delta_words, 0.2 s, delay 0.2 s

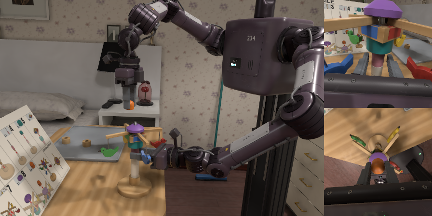R -99 210 840, 2 100 -1, 36 0 93, 29. L -72 380 829, -93 9 34, 34 0 94, 40. Base. Camera 520, 1 25 97, 100 -4 0

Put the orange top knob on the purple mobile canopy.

R right 0 close 29 L right 1 tipaway 0 close 40 B500500500
